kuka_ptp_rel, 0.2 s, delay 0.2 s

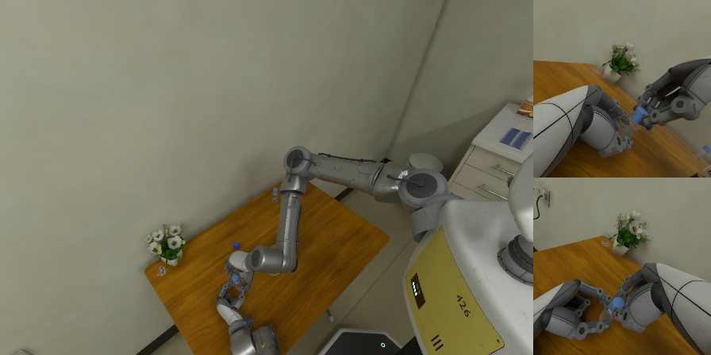R joints 59 53 -98 115 23 -82 130, 587 -230 84, 4 2 -100, 83 -56 2, 9, tips 17 41 132, 26 72 136, 6 61 133, -11 62 131. L joints 49 8 -91 60 76 20 64, 595 -222 33, -22 -94 -25, -97 23 0, 21, tips 15 -30 135, 26 -68 137, 6 -67 137, -12 -47 60. Torso joints 747. Camera 456 247 1017, 4 -74 -67, -100 -5 0

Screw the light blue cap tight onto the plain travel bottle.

R: PTP_REL {A1 -0.48, A2 -1.51, A3 1.71, A4 -0.69, A5 2.67, A6 -3.74, A7 3.04}
R: GRIP(0.5)
R: SET_thumb({thumb_x 0.0, thumb_y 0.9, thumb_z 0.9})
L: GRIP(5.8)
